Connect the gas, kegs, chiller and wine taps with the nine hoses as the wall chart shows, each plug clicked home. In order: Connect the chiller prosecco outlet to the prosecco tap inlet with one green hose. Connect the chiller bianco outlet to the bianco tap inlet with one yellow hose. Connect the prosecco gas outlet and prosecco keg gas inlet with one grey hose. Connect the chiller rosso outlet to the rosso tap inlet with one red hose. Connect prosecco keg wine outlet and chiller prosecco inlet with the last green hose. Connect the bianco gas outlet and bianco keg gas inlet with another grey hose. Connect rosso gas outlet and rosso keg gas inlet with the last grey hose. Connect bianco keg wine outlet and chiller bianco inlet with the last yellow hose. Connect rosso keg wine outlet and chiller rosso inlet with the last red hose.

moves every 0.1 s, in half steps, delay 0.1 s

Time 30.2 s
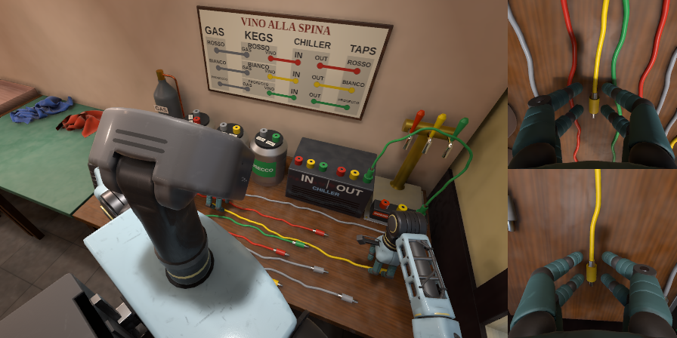C545 R595698338500600500525500597025t519480631i519521631m481521631r481480631e583648262 L469698397500600500467500406026t519521631i519479631m481479631r481520631e395638378

R498518498500496500500 L500516498
L500508498
R498502498
hold
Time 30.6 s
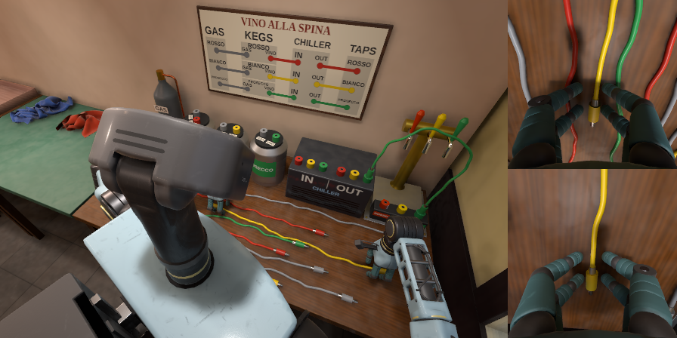C545 R595701338500600500523500597025t519480631i519521631m481521631r481480631e583649262 L469701398499600500470500405026t519521631i519479631m481479631r481520631e395640378

hold
R500498500500504500500t500506500i500490500m500495500r500506500 L500500500500506498500t500495500i500510500m500511500r500495500
R500498500500508500500 L500500500500510498500
R500498500502508500500t500506500i500495500m500495500r500506500 Lt500495500i500505500m500505500r500495500
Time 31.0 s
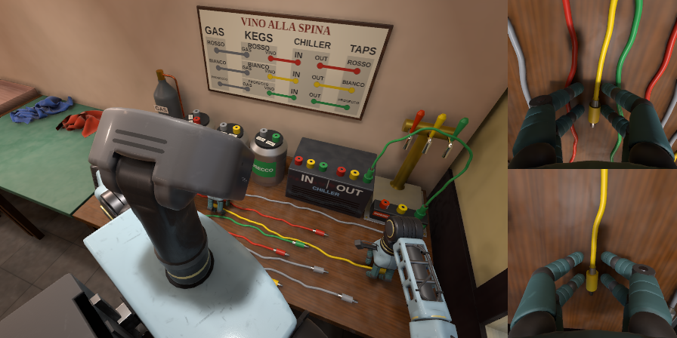C545 R595701338500600500525500597016t519484631i519515631m481518631r481483631e583649262 L469701398500600500467500405017t519517631i519485631m481485631r481518631e395639378

Rt500506500i500495500m500495500r500506500 L498500498t500495500i500505500m500504500r500495500
Rm500495500 Lt500495500m500499500r500499500
Rt500503499i500495499m500496499r500505499 L498498498t500495498i500508497m500509497r500491497
R500496500t500508496i500486494m500486494r500515494 L498496498t500486493i500522489m500524488r500476489
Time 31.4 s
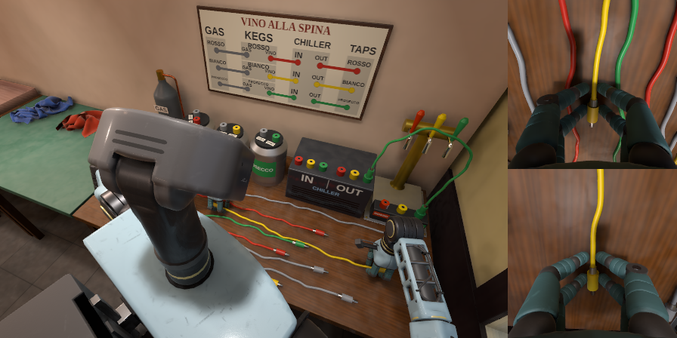C545 R595701338500600501527499596006t519489631i519512631m481515632r481486632e582649262 L469701398500600500466500406007t519512631i519490631m481486631r481516631e395639378

R500488498t500501500i500499500m500494499r500504499 L498488498t500479488i500531480m500535479r500466480
R500470498i500498499m500497499r500504498 L498468498t500484492i500524487m500529485r500472486
R500450498t500503499i500494498m500492498r500509497 L498450498t500482491i500526484m500531482r500470483
R500438498t500508497i500487495m500487495r500515494 L500438498i500527484r500469483
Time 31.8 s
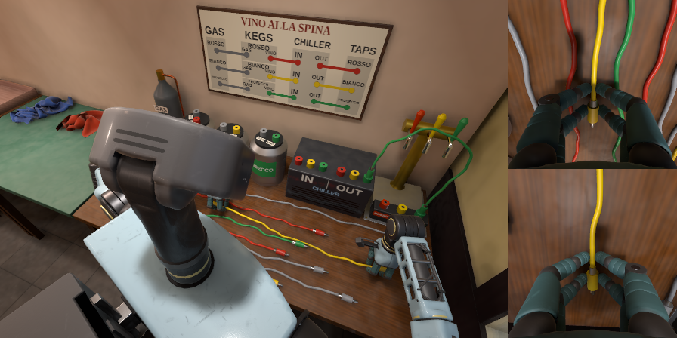C545 R595697338500600501527499596006t519490631i519511631m481515632r481486632e583648262 L469697398500600500466500406004t519511630i519492630m481488631r481515631e394637379

R498436498t500507497i500488495 L500438498
R498454498t500506498i500490496m500489496r500512496 L498454500
Rt500505498i500491496m500490496r500511496 Lr500470483
Rt500504498i500492497m500491497r500510496
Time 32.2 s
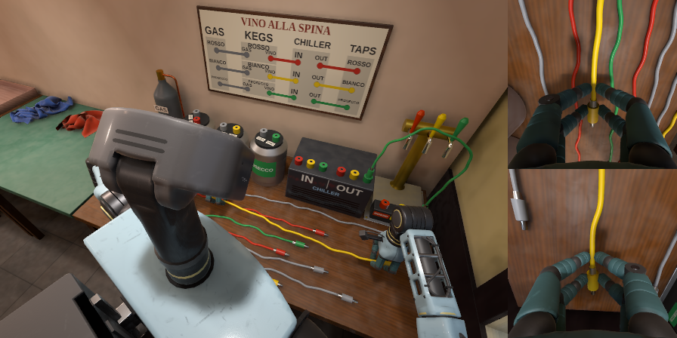C545 R595688338500600501527499596004t519490631i519510631m481515632r481487632e585646262 L469688398500600500466500406003t519511630i519492630m481488631r481514631e394634380

Ri500493497m500492497r500509496 Li500526484
Rr500509497
hold
R500498498t500508497i500488495m500486495r500515494 L500498498t500480489i500529481m500533479r500467480
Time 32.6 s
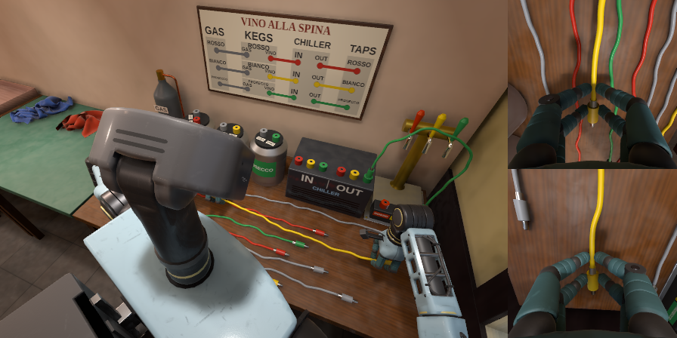C545 R595688338500600501527499596005t519490631i519510631m481515632r481486632e585646263 L469688398500600500466500406003t519511630i519492630m481488631r481514631e394634380

R503494496506504501500t500515493i500477488m500475488r500526487 L504492499499500496500t500478488i500531479m500536477r500465478
R507490497514508502500t500523487i500466478m500464478r500537477 L510484499497498492500i500532478m500536476r500464477
R510482497529514506500t500524486i500465476m500463476r500538475 L520472501494498485500
R516474498543520508500 L532460503491496478500
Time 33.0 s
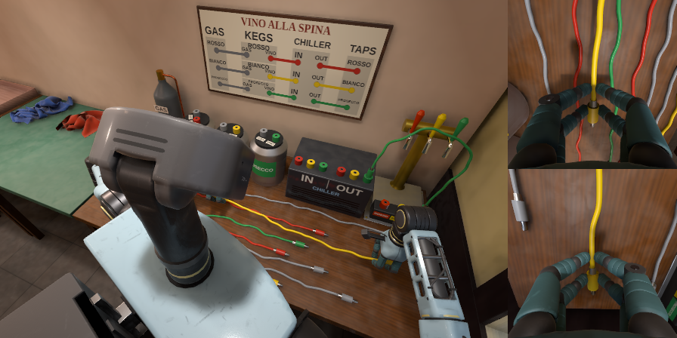C545 R596687338498600508531493595004t519490631i519509631m481514631r481488632e585646259 L471686398504600498466500406003t519511630i519492630m481488631r481514631e394633380

R521466497557526512500 L542448504486494472500
R525460498565530514500 L548440505485492465500
R527456498570534516500 L552436506483492463500
R527454498572534517500 L554434506483494463500
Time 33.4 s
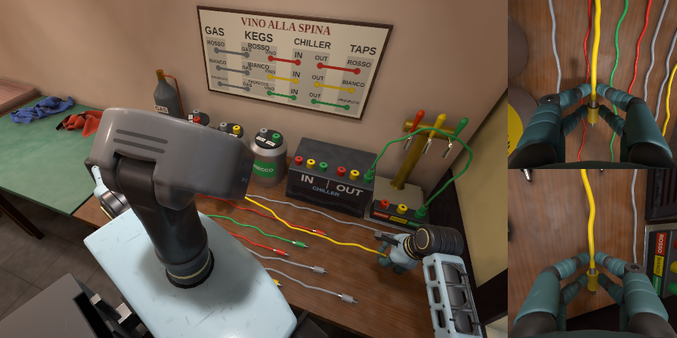C545 R600681339495591542547465581004t519490631i519509631m481514631r481488632e583647243 L479677399522597490470498405003t519511630i519492630m481488631r481514631e394634380

R527454498572534517500 L553434508483494463500
R526456500573534515500 L554434506483492461500
R524456502573534515500e455512421 L554434506481492461500
R524456503570534516500 L556434506483490461500
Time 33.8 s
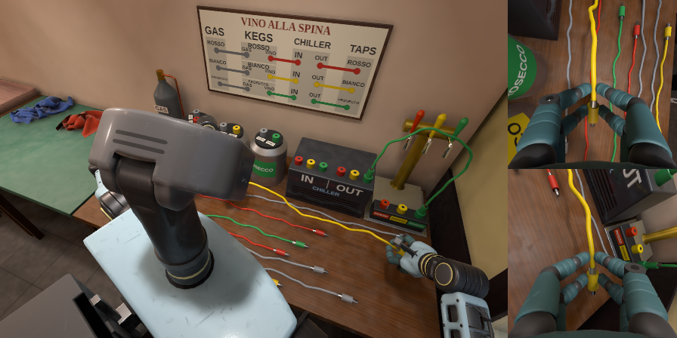C545 R604673340500565576565443550004t519490631i519509631m481514631r481488632e577648227 L489666400543588482473494404003t519511630i519492630m481488631r481514631e397638380

R528454504566536520500 L566432506488486460500
R533450509557536525500 L578430503492480458500
R536444515546534531500 L595426500498470455500
R539436522537532536500 L610424496505460454500
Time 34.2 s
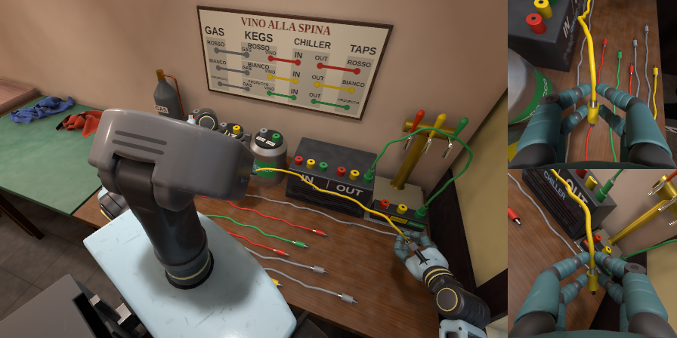C545 R610664342510537592580441515004t518490631i519509631m481514631r481488632e570653223 L502654401564575483482494402003t519511630i519492630m481488631r481514631e402643381

R541430526531530539500 L623420492507452453500
R542428530526530542500 L631418491509448453500
R542426530522528544500 L635416489511446451500
R542426532522528546500 L635416487511446449500
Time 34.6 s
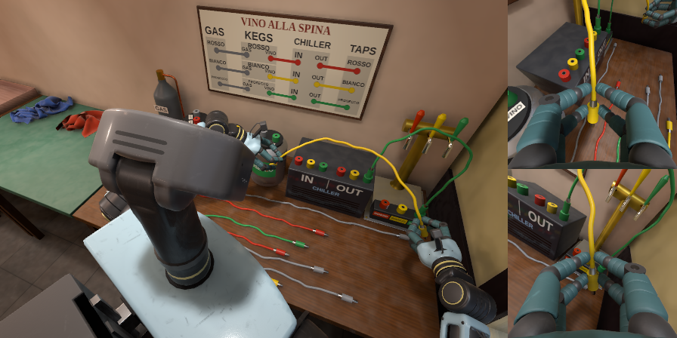C545 R617652347519526595592462492004t518490631i519509631m481514631r481488632e571657230 L524641401582556508510500400003t519511630i519492630m481488631r481514631e414649384

R540432532522524544500 L638422486513450449500
R533442535524522540500 L638432482513456449500
R525462538526514532500 L641456478513466451500
R516484543526506526500 L641480476515476454500
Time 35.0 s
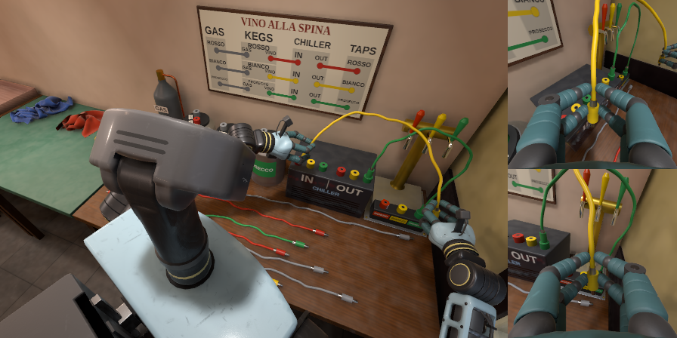C545 R624642353525519595596487477004t518490631i519509631m481514631r481488632e572660241 L547629400589531533535500406003t519511630i519492630m481488631r481514631e437658381

R507506550528498518500 L637508474516486458500
R504524557527492512500 L627526476517494464500
R508534568521486505500 L606534483516500472500
R515538577516482502500 L582532494513502480500
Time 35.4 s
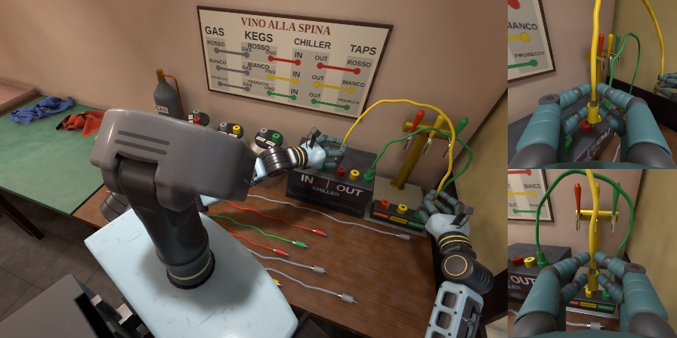C545 R625645363521507598598499479004t518490631i519509631m481514631r481488632e571663250 L570631397591509540540499408003t519511630i519492630m481488631r481514631e453665370

R517544579510484501500 L558528506508502487500
R515550577506486501500 L540524514
R509556566 L534522517e522490499
R504560553 L532522517e524488503
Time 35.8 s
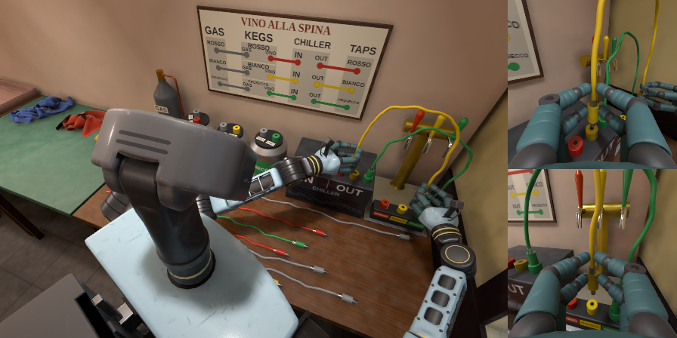C545 R629653376512502599599501488004t518490631i519509631m481514631r481488632e570662265 L579635398592502539539500408003t519511630i519492630m481488631r481514631e459665367

R502560543 L532522515
R501554533 L527520512
R500542524 L521514507
R498528516 L514510504
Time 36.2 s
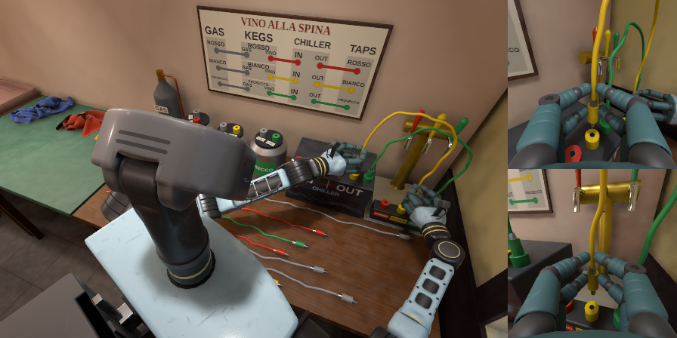C545 R629663382511502599599500489004t518490631i519509631m481514631r481488632e568661273 L584639401592502539539500408003t519511630i519492630m481488631r481514631e463664366

R497514510
hold
R498500500
hold
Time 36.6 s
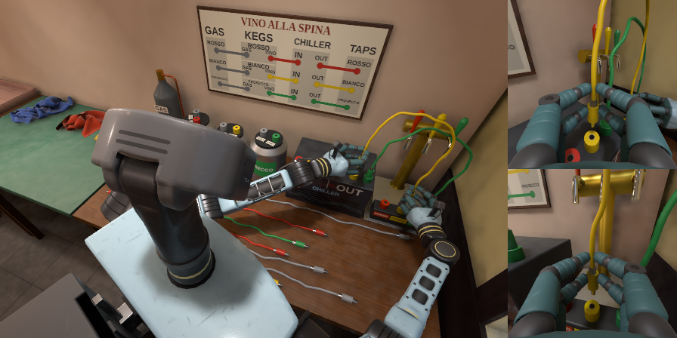C545 R629665384512502599599500488004t518490631i519509631m481514631r481488632e568661275 L585639401592502539540500408003t519511630i519492630m481488631r481514631e463664366

hold
hold
hold
L496498501
R496496499
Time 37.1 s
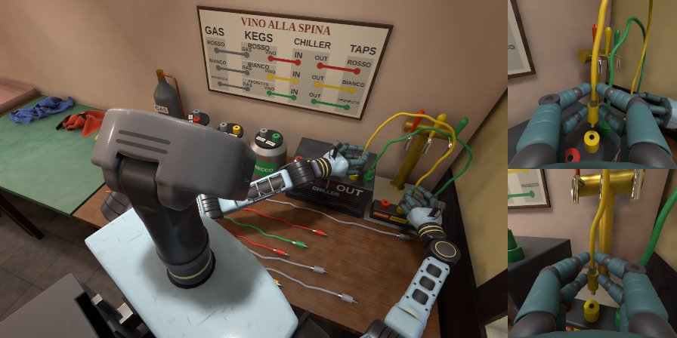C545 R629665384512502599599500488004t518490631i519509631m481514631r481488632e568661275 L585639401592502539539500408003t519511630i519492630m481488631r481514631e463664366

L494498501
hold
L496498499
hold
